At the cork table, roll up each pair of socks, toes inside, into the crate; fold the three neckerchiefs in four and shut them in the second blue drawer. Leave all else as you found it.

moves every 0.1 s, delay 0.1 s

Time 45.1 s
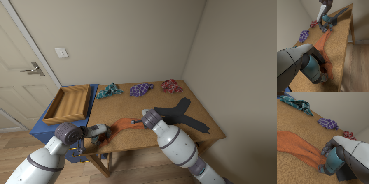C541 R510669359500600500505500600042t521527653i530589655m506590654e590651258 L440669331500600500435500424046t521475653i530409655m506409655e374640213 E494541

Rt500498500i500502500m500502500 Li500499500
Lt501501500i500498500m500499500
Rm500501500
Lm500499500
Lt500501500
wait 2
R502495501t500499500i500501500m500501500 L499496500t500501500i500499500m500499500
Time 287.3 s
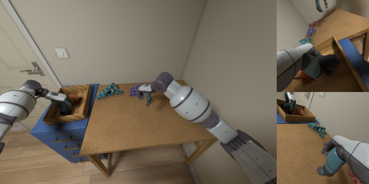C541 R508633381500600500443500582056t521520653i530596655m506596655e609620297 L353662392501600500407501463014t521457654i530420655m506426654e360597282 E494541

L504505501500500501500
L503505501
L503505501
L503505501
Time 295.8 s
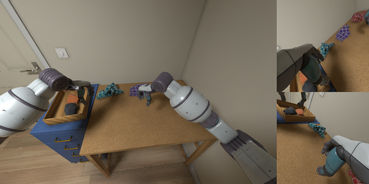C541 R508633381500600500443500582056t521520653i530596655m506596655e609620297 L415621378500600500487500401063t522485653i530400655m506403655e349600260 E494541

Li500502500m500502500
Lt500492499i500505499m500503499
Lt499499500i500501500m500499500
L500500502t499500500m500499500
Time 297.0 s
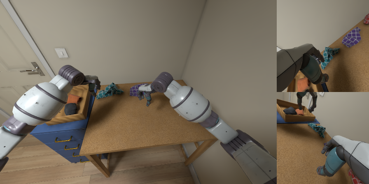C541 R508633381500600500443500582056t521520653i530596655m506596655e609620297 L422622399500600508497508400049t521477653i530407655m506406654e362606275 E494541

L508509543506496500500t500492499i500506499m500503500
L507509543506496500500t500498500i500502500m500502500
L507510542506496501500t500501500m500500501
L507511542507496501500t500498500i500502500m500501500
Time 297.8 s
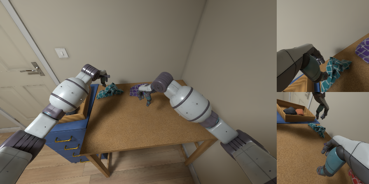C541 R508633381500600500443500582056t521520653i530596655m506596655e609620297 L429630434498598522508522403039t522471653i529413654m506411654e383609295 E494541

L504519539506499501500i501500500m500501500e525500517
L504524538506499501500t500497500i500502500m500501500e526500517
L504526537506500501500t500501500i500500501m500501500
L503527535505500501500t500499500i500502500m500504500
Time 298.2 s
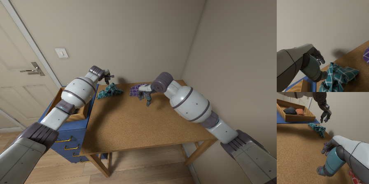C541 R508634381501600500443500582056t521520653i530596655m506596655e609620297 L431637450497596528510528405034t521468653i530415654m506412654e393609302 E494541

L503524528504500501500t500498500m500501500
L502517520504500500500t500493499i500504499m500502500
L501509510503500500500t500501500i500500501m500502500
Lt500499500i500501500m500501500
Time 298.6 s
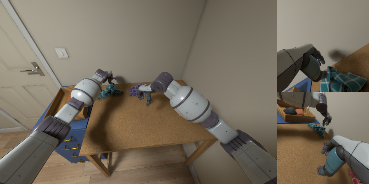C541 R508634381500600500443500582056t521520653i530596655m506596655e609620297 L432646462497594533509533406028t522465653i530418654m506415654e403607308 E494541

Lt500504501i500498501m500501501
Li500499500
L500501501i500499500m500501500
L501502503
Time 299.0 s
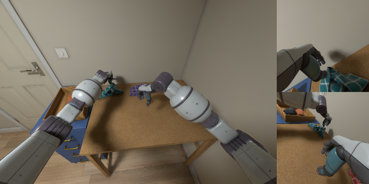C541 R508633381500600500443500582056t521520653i530596655m506596655e609620297 L432647463497594534509534407029t522466653i530417655m506416655e404608309 E494541

L502504506499500500500
L504506508498500500500
L504507509498500500500
L503508508498500500500
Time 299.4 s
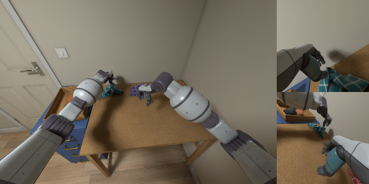C541 R508633381500600500443500582056t521520653i530596655m506596655e609620297 L433649465497594533509533406029t522466653i530417655m506417654e407606311 E494541

L503510506498499500500
L501509504498499500500
L500510502t500499500
L500511501i500501500m500501500
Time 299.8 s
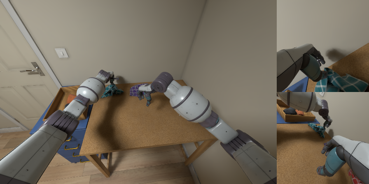C541 R508633381500600500443500582056t521520653i530596655m506596655e609620297 L434652468497595530510530405029t522466653i530417655m506417654e412604314 E494541

L501512500
L500510500
L499507500t500501500
hold
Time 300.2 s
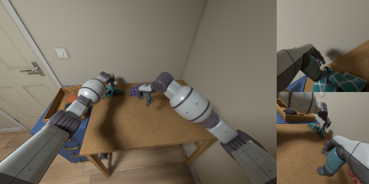C541 R508633381500600500443500582056t521520653i530596655m506596655e609620297 L434657468497595530510530405027t522466653i530418655m506418654e414604314 E494541

L500501500
hold
hold
Lt500496500i500503500m500503500
Li500502500m500501500
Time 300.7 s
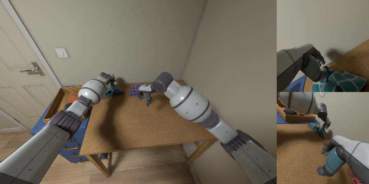C541 R508633381500600500443500582056t521520653i530596655m506596655e609620297 L434658468497595530510530405028t522466653i530418655m506418654e414604314 E494541

Lt501489498i500506499m500503499
Lt500499500i500502500m500502500
Lt500497500i500504500m500504500
Lt499500501m500504501
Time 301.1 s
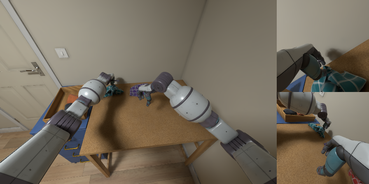C541 R508633381500600500443500582056t521520653i530596655m506596655e609620297 L434658468497595530510530405018t522460653i530422654m506421654e414604314 E494541

Lt500498500i500501500m499500500
Lt500491498i500505499m500502499
Lt500498500i500502500m500503500
Lt499498500i500504500m500504500
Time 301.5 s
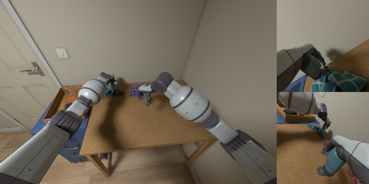C541 R508633381500600500443500582056t521520653i530596655m506596655e609620297 L434658468497595530510530405010t522456652i530426654m506424654e414604314 E494541

Lm500504501
Lt500496499i500503499m500501499
Lt500501500i500500501m500501500
Lt501498500i500501500m500501500
Lt501493498i500505498m500503499
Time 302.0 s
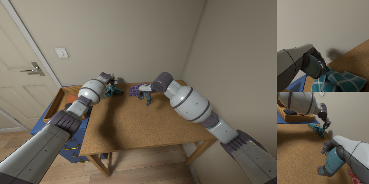C541 R508633381500600500443500582056t521520653i530596655m506596655e609620297 L434658468497595530510530405006t521455652i530428655m506428654e414604314 E494541

Lt500499501i500502500m500502500
Lt500498501i500503501m500504500
hold
Lt500497500i500505500m500504500
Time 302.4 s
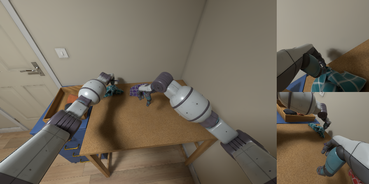C541 R508633381500600500443500582056t521520653i530596655m506596655e609620297 L434658468497595530510530405001t522452653i530431655m506431654e414604314 E494541

Lt500495500i500506499m500505500
Li500506499
Lt500495500i500505499m500505500
Lt500494498m500501499
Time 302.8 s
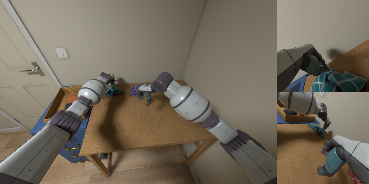C541 R508633381500600500443500582056t521520653i530596655m506596655e609620297 L434658468497595530510530405000t522450654i530435655m506436654e414604314 E494541

Lt501484494i499511496m500504498
Lt502475490i499517493m501506497
Lt503473489i499520492m501508497
hold
Li496518492
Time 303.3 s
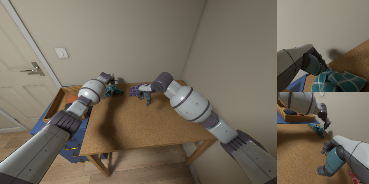C541 R508633381500600500443500582056t521520653i530596655m506596655e609620297 L434658468497595530510530405000t521446653i533437655m506439654e414604314 E494541

Li493511495m500507496
hold
Li495512494
Lt502505502i496496501m500498501
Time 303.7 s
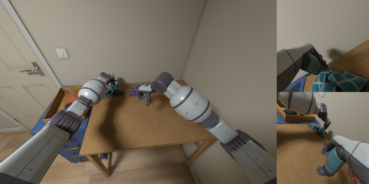C541 R508633381500600500443500582056t521520653i530596655m506596655e609620297 L434658468497595530510530405000t519443652i534441654m505437654e414604314 E494541

Li496495501
Lt501506501i497495501m500498501
Lt504487495i499510496m501505498
Lt506478490i499517493m501509496
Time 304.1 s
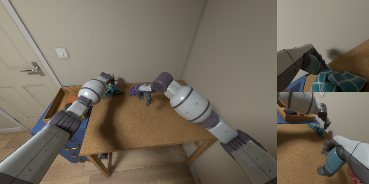C541 R508633381500600500443500582056t521520653i530596655m506596655e609620297 L434658468497595530510530405000t518445652i530437655m505436655e414604314 E494541

Lt506476490i498518492m501509495
Li497516493
Lt505478491i495514494
Li494512494
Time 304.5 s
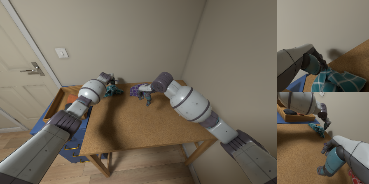C541 R508633381500600500443500582056t521520653i530596655m506596655e609620297 L434658468497595530510530405000t519442651i535442653m505437654e414604314 E494541

Lt502507502i495492501m501499500
Lt503508502i499494501m501499500
Lt507481492i499514494m502510496
Lm502512495
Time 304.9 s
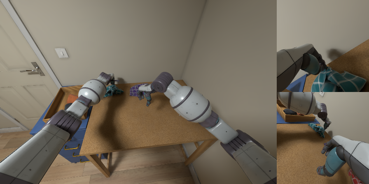C541 R508633381500600500443500582056t521520653i530596655m506596655e609620297 L434658468497595530510530405000t517441651i530439653m505434655e414604314 E494541

Lm501512495
Lm501511495
hold
Lt502509502i498493502m501500500
Lt501509502m500499500
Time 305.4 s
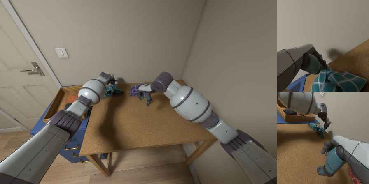C541 R508633381500600500443500582056t521520653i530596655m506596655e609620297 L434658468497595530510530405000t519440651i533442653m505435655e414604314 E494541

Li499493502m499499500
Lt501506501i500496501m499500500
Li501496501
hold
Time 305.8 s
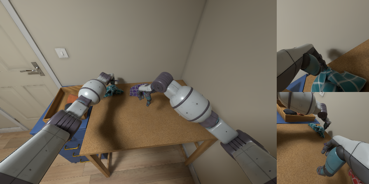C541 R508633381500600500443500582056t521520653i530596655m506596655e609620297 L434658468497595530510530405000t517442650i531440654m504434655e414604314 E494541

Lt501505501i502496502
L500498499
L500496498i502495502
L500492497m499500500
L500490497
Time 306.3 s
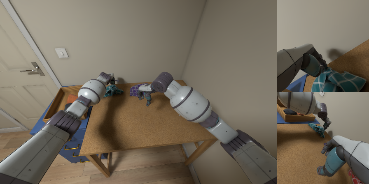C541 R508633381500600500443500582056t521520653i530596655m506596655e609620297 L434657468497595530510530405000t518446651i533436656m504434655e413605314 E494541

L500488497t500496498i499504498m500502499
L501488497t502486495i498510496m501505498
L501490497t503479491i498515493m502508496
L501492498500501499500t502484493i498511495m501506497
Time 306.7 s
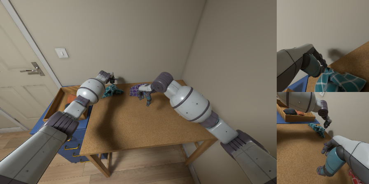C541 R508633381500600500443500582056t521520653i530596655m506596655e609620297 L434652466496595530510530405000t518445650i533438654m504435655e411605313 E494541

L500496499t501493497i498504498m501504498
Lt500503501i497495502m501501499
L500500500t499508503i499493503m501500500
hold
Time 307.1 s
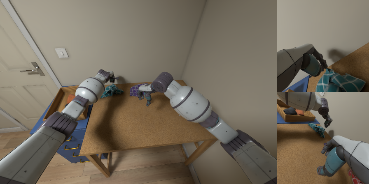C541 R508633381500600500443500582056t521520653i530596655m506596655e609620297 L434650466498595530510530405000t518440648i533441653m504435655e410605313 E494541

Lt500507502i501496502m499500500
L499500501499500500500t500508501i501496501m499500500
L499500502498500500500t499510502i502492502m499498500
L499500504498500500500t499512502i501493501m500495501
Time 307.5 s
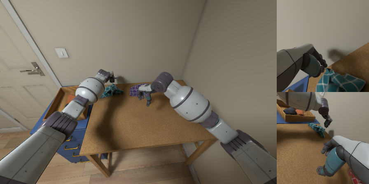C541 R508633381500600500443500582056t521520653i530596655m506596655e609620297 L434650466498596529510529405000t518445649i533436655m503434655e410605313 E494541

L499500506497500500500t500510502i501491501m500494500
L499500506497499500500t502508501i499494500m501494500
L499499506497499500500t502504501m501497499
L499500505497500500500t502503501i499498499m502497500
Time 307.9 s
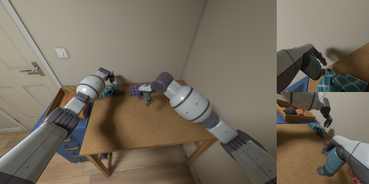C541 R508633381500600500443500582056t521520653i530596655m506596655e609620297 L434650468498597525510525404009t518457652i534427656m504427655e412601316 E494541

L498500505496500500500i498498499m501498500
L499502503496500500500t502504501i498496499m501496500
L500502503t501506501i498493500m500493500
L499506502498500500500t501509501i499491500m500491500
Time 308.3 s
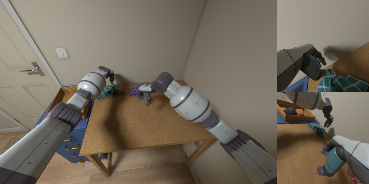C541 R508633381500600500443500582056t521520653i530596655m506596655e609620297 L433651469498598520510520403016t520460653i532424655m505424655e416597319 E494541

L499510502t501508500i499492500m500492500
L500513501
L501517501t501499500i499501500m501502499
L500518500t501500500i499500499m501500499
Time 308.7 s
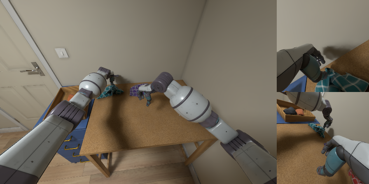C541 R508633381500600500443500582056t521520653i530596655m506596655e609620297 L433655470498598519510519402033t521469653i530415655m505415655e419595321 E494541

L500516499i500501499m500501499
L500515497m500499500
L500515495
L500513495
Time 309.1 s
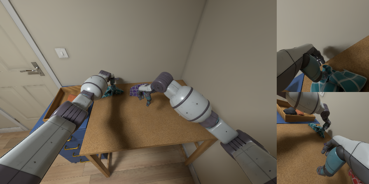C541 R508633381500600500443500582056t521520653i530596655m506596655e609620297 L433662469498598519510519402031t521468653i530416654m506416654e421597321 E494541

L500510495
L501506497
hold
L500500500i500500501
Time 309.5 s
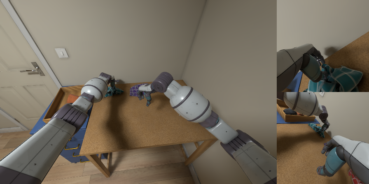C541 R508633381500600500443500582056t521520653i530596655m506596655e609620297 L433665468498598519510519402031t521468653i530416654m506416654e421599319 E494541

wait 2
Lt500501501
Lt500499501i500503500m500502500
Lt500499500i500502500m500501500
Lt500493499i500506499m500503500
Lt500498500i500501500m500501500
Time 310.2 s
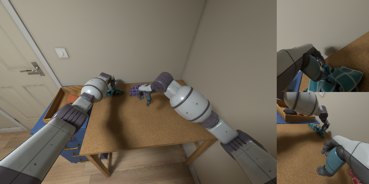C541 R508633381500600500443500582056t521520653i530596655m506596655e609620297 L433665468498598519510519402029t521467654i530418655m506417654e421599319 E494541

Lt500498500i500502500
Lt500495499i500503499m500501499
Lt501491498i499507498m500503499
Lt501485496i499510497m500505498
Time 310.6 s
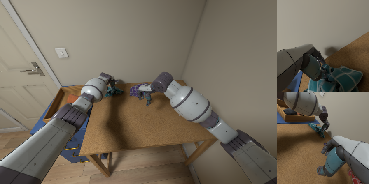C541 R508633381500600500443500582056t521520653i530596655m506596655e609620297 L433665468498598519510519402023t522464653i530421655m506419654e421599319 E494541

Lt502483495i499511497m500506499
Lt502483494i500511496m500507498
Lt501487495i500509497m500506499
Lt501487495i500510497
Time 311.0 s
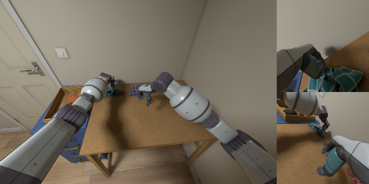C541 R508633381500600500443500582056t521520653i530596655m506596655e609620297 L433665468498598519510519402002t523449650i529430652m506425652e421599319 E494541

Lm500503500
Lt501487495i500511496m500503499
Lt501486495i500512496m500503499
Lt501485495i500513496m500503499
hold
Lt501484494i499514495m501503499
Lm501504499
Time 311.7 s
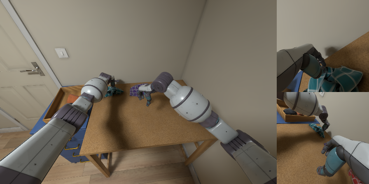C541 R508633381500600500443500582056t521520653i530596655m506596655e609620297 L433665468498598519510519402000t523449650i530430654m506430652e421599319 E494541

Lt501483494i499515495
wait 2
Lt501482493i499516494m500505499
L500498499
L501491497502500500500t501481492m500505498e486505494
L501483494503500501500i500517493
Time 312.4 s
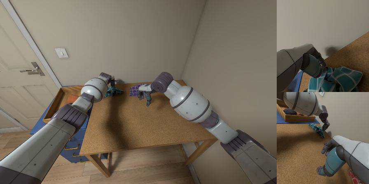C541 R508633381500600500443500582056t521520653i530596655m506596655e609620297 L433665468498598519510519402000t522449651i529430654m506431653e421600319 E494541

L500475491504500501500
L501469490504500500500m500505498
L501466490505500500500
L502466489505500500500
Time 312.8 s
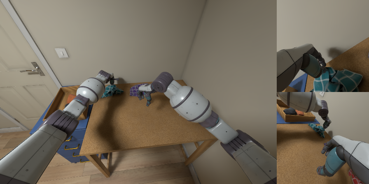C541 R508633381500600500443500582056t521520653i530596655m506596655e610620297 L434654464497597525510525404000t523449651i530430654m506432653e411604314 E494541

L502467488504501500500
L502467488504501500500
L502468488504502500500
L502467488505502500500e480500490
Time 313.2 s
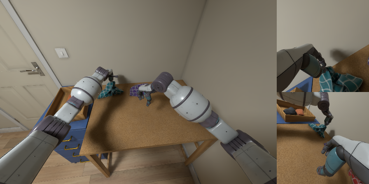C541 R508633381500600500443500582056t521520653i530596655m506596655e609620297 L434640460496595532509532406000t523449651i530430654m505433653e403607309 E494541

L502467488505502500500
L502467487505502500500
L504468486504502500500
L503467486504502500500
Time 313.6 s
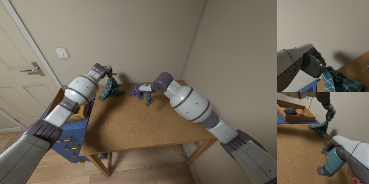C541 R508634381500600500443500582056t521520653i530596655m506596655e609620297 L435626455497592539507539408000t523449651i530430654m505433653e395607304 E494541

L504467486505503500500
L503469486505502500500
L504469485505502500500e486497493
L504468485504502500500
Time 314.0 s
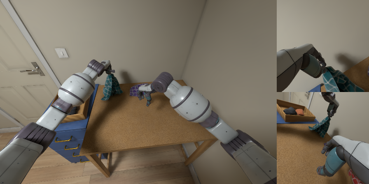C541 R508633381500600500443500582056t521520653i530596655m506596655e609620297 L436613449498589545504545411000t523449651i530430654m505433653e390608301 E494541

L504468485504502501500
L505469485504502500500
L504470485505503500500
L504469484505503500500
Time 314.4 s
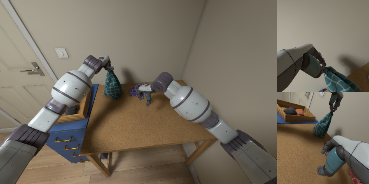C541 R508634381500600500443500582056t521520653i530596655m506596655e609620297 L438600443499586551501551414000t523449651i530430654m505433653e385606298 E494541

L505469484505503500500
L505469484505503499500e488495495
L505469484505503499500e488494495
L506470483505503500500e490495496
